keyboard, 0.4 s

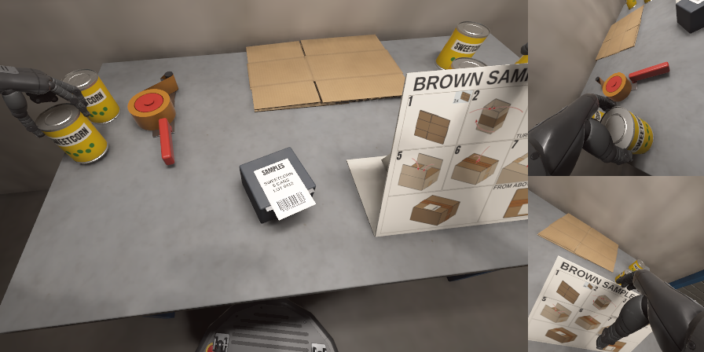R 346 176 251, 0 100 0, 9 0 100, 96, tips 15 -12 123, 21 106 124, 4 106 125, -13 107 122, -28 104 102. L -446 364 379, -1 100 -2, -69 -2 -72, 78, tips 15 -1 125, 24 -94 126, 6 -95 126, -10 -42 56, -22 -42 51. Base. Head 5 47. Camera 474, -1 84 54, 100 2 0

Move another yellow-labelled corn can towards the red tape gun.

L> f6 x15
